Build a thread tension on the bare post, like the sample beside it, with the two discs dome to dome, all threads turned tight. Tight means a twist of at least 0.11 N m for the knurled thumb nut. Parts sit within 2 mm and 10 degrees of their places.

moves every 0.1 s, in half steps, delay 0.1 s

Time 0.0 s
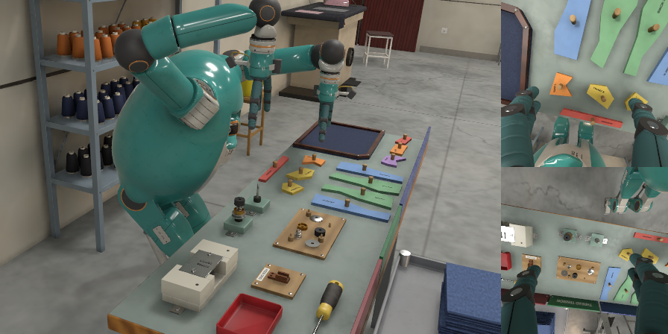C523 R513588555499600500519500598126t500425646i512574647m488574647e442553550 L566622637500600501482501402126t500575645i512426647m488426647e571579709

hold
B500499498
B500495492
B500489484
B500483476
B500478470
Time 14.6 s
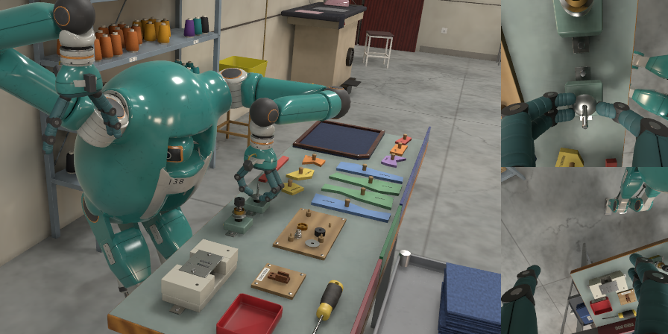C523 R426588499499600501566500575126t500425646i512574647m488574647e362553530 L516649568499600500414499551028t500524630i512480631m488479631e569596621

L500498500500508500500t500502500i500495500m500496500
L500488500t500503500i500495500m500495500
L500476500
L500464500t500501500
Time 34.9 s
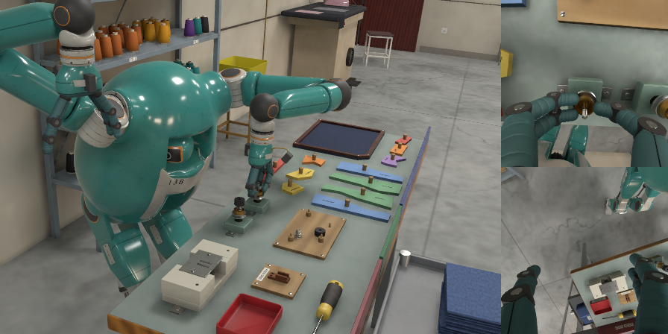C523 R426588499499600501566500575126t500425646i512574647m488574647e363553530 L516646569500600500463500407018t500520630i512485631m488485630e569590622

L500502500500492500500t500502500i500498500m500498500
L500502500500492500500t500504500i500496500m500496500
L500500500500494500500t500501500i500499500m500499500
L500492500t500506501i500493500m500494500
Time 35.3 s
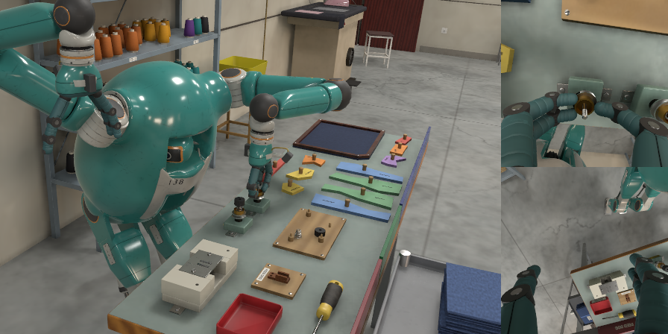C523 R426588499499600501566500575126t500425646i512574647m488574647e363553530 L516646569500600500468500405023t500522630i512482631m488482631e569590622

L500484500500498500500t500512500i500486500m500488500
L500476500t500509500i500488500m500488500
L502468500500498500500
L502460498500490500500
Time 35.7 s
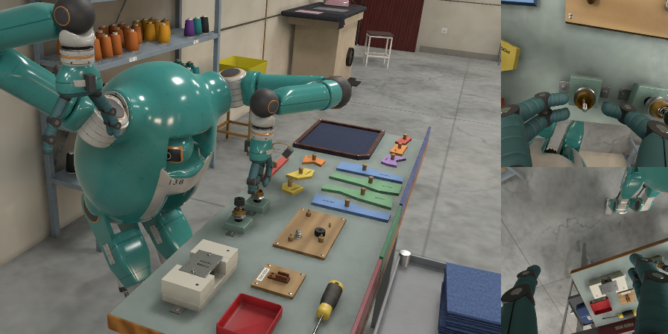C523 R426588499499600501566500575126t500425646i512574647m488574647e363553530 L517641569500600500469500405044t500532630i512470631m488471631e569587622

L503454494500480500500
L507454487500474500500
L512458482500474500500
L512476482500480500500
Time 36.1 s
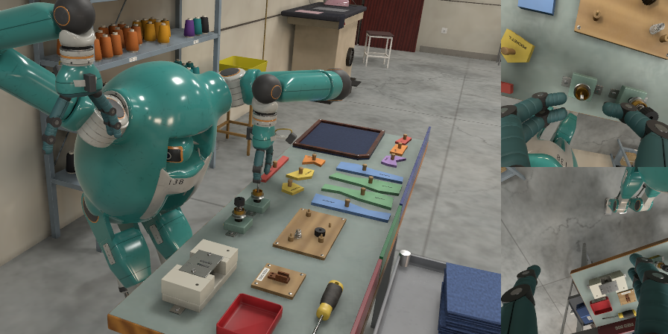C523 R426588499499600501566500575126t500425646i512574647m488574647e363553530 L518632567500600500485500401045t500532630i512469631m488470631e567582622

L511494484500486500500
L506504489500492500500
hold
L500500500
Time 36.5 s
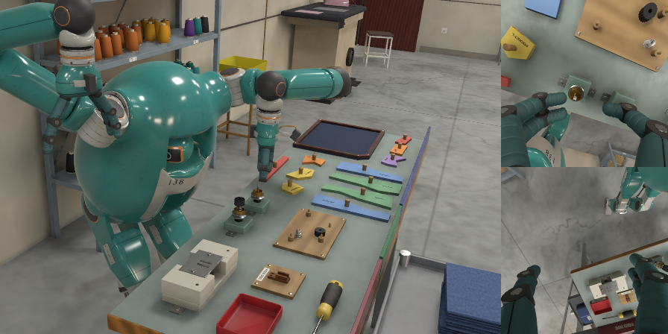C523 R426588499499600501566500575126t500425646i512574647m488574647e363553530 L519631564500600500492500400045t500532630i512469631m488470631e567581621

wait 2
Lt500504505i500495505m500495505
Lt500517514i500481514m500481514
Lt500531516i500467516m500466516
Lt500536510i500464510m500464510
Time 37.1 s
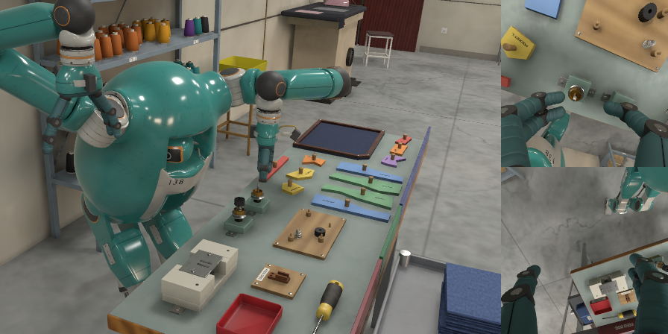C523 R426588499499600501566500575126t500425646i512574647m488574647e363553530 L519631564500600500492500400067t500542640i512458641m488458641e567581621

hold
Lt500514499i500488499m500488499
hold
Li500499500m500499500
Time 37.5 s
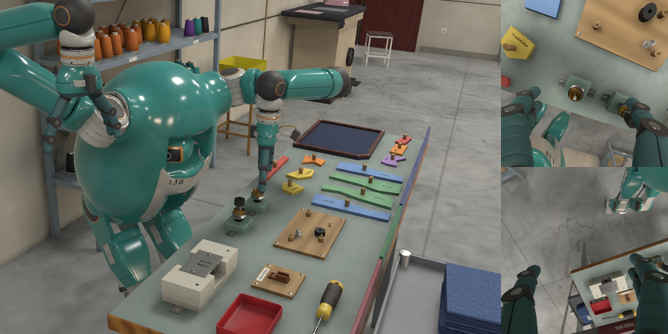C523 R426588499499600501566500575126t500425646i512574647m488574647e363553530 L519631564500600500492500400126t500575646i512426646m488426646e567581621

Lt500496500i500505500m500505500
L503498494500498500500t500488500i500513500m500513500
L509496485500496500500t500488500m500512500
L515496476500494500500t500490500i500511500m500511500
L520498467500490500500t500493500i500511500m500512500
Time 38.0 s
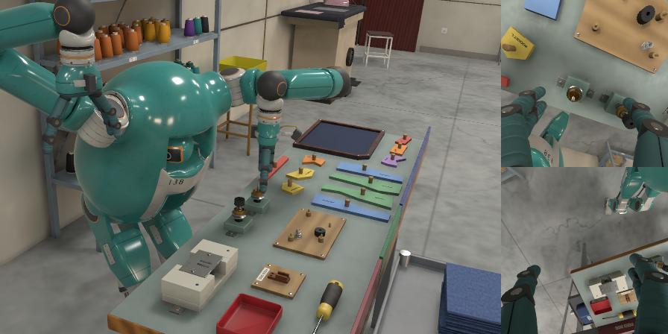C523 R426588499499600501566500575126t500425646i512574647m488574647e363553530 L521630562500600500494500400108t500563646i512439647m488438647e567581620

L527498454500488500500t500495500i500512500m500512500
L533500445498486500500t500495500i500511500m500512500
L537504442498484500500t500494500i500511500m500512500
L540508440500482500500t500492500i500512500m500512500
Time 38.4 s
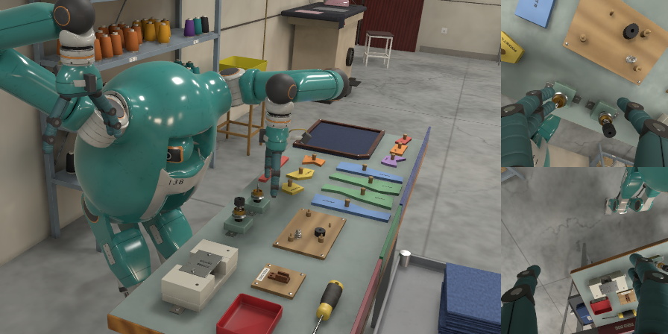C523 R426588499499600501566500575126t500425646i512574647m488574647e363553530 L527630552500600500504500400088t500556646i512451647m488452647e564582615

L538512440500484500500t500491500i500512500m500512500
L536516440498484500500t500491500i500512500m500512500
L536522442498484500500t500491499i500512500m500512500
L534526447500484500500t500491500i500512500m500512500
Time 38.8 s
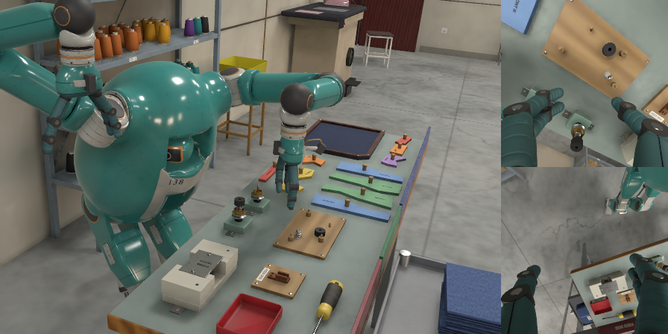C523 R426588499499600501566500575126t500425646i512574647m488574647e363553530 L535633539500600500516500401064t500546646i512465647m488466647e560584608

L528530459498486498500t500491500i500512500m500512500
L520530467498488498500t500488500i500512500m500511500
L512526478500490500500t500488500i500506500m500505500
L507520487500494500500t500488500i500505500m500504500
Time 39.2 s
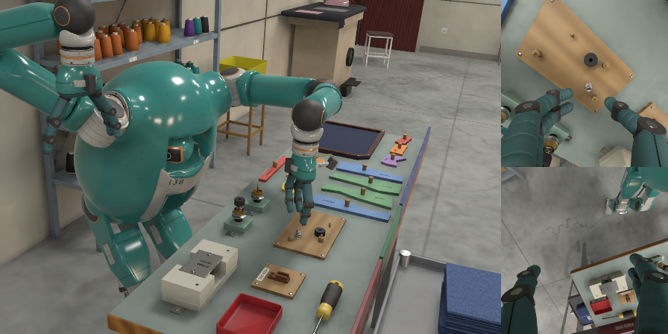C523 R426588499499600501566500575126t500425646i512574647m488574647e363553530 L540640531500600500526500403038t500534646i512479647m488479647e557588603

L503516494t500487500
L500512500t500498499i500504499m500504499
L500508502t500495498i500505498m500506498
Lt500498500i500501500m500501500
